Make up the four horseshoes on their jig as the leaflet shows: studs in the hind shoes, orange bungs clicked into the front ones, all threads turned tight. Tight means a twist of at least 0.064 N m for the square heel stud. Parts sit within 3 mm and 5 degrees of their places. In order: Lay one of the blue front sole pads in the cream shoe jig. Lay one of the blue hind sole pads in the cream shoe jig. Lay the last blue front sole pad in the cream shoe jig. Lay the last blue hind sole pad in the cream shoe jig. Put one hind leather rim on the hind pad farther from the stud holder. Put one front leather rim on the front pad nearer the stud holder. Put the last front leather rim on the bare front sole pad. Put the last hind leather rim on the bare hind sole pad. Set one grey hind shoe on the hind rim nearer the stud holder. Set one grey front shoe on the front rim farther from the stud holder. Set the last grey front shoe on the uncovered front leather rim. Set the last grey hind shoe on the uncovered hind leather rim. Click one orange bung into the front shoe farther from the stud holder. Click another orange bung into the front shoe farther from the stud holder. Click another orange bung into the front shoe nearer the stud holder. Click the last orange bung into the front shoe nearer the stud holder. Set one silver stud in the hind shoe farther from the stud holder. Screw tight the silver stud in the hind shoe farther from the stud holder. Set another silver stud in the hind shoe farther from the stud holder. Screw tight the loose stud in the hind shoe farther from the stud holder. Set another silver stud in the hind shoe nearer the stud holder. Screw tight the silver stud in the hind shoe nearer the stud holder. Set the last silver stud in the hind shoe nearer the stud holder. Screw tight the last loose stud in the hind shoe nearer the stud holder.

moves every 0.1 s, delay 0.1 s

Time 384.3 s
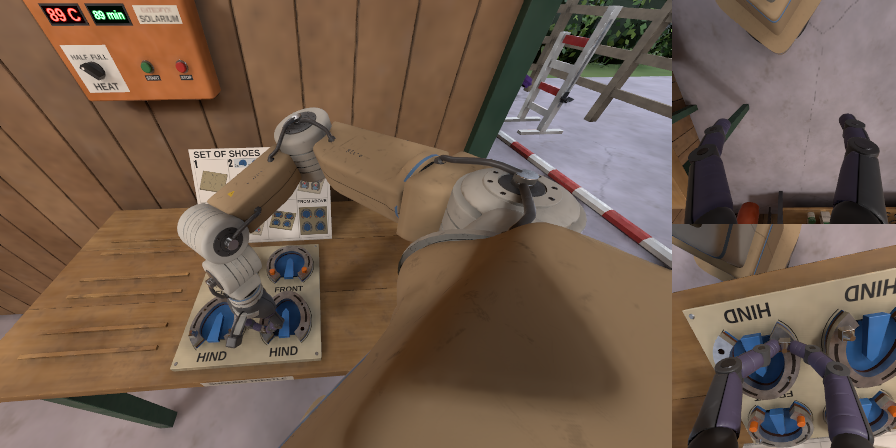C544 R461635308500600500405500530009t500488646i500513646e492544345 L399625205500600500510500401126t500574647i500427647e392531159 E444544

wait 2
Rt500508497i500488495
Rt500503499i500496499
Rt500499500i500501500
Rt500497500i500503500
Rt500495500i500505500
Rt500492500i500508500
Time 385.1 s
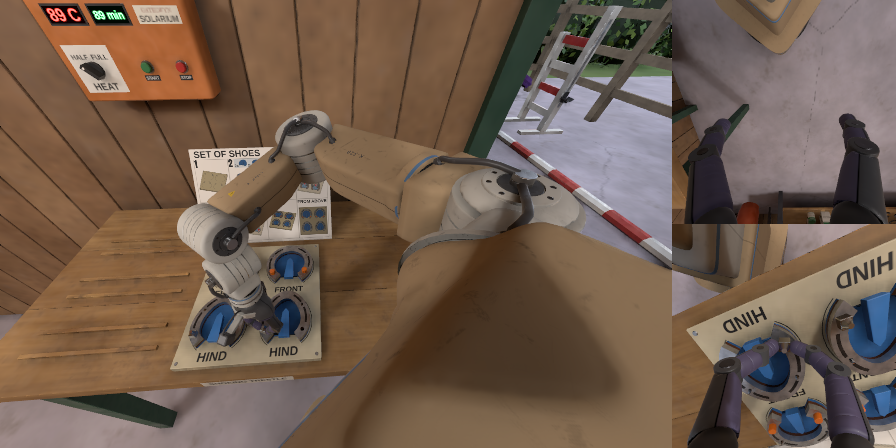C544 R461635308500600500406500534014t500485646i500515647e492544345 L399625205500600500510500401126t500574647i500427647e392531159 E444544

Rt500494500i500505500
hold
R501498500500496500500
R501498500500476500500e497493498
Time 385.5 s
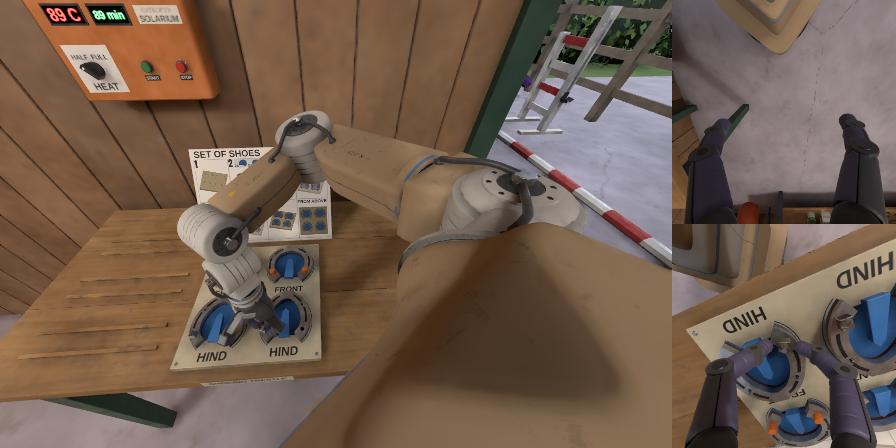C544 R461635308500600500406500533026t500478646i500521647e492544345 L399625205500600500510500401126t500574647i500427647e392531159 E444544

R501499500500455500500t500501500
R501499500500446501500
R502498499500445501500
R502498500500444500500e496489497
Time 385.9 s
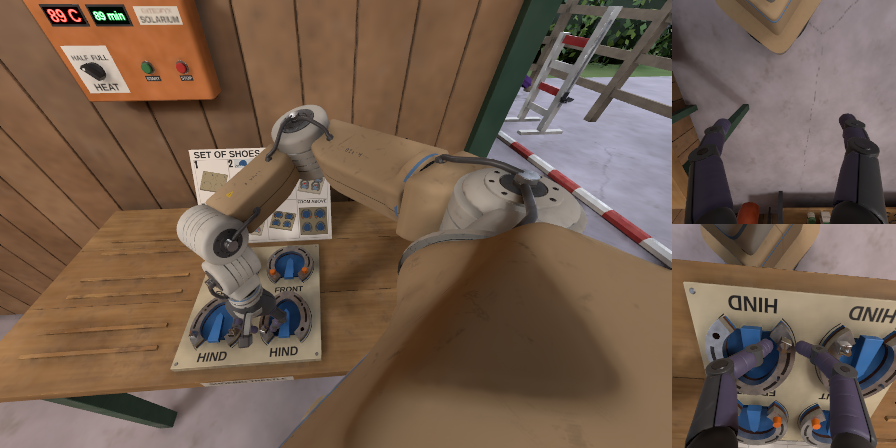C544 R461635308500600500405500468025t500479646i500521647e491541344 L400626205500600500510500401126t500574647i500427647e392531159 E444544

R501498500500444500500
R501499500500444500500
R501499500500443500500
R501499500500444500500e495491496
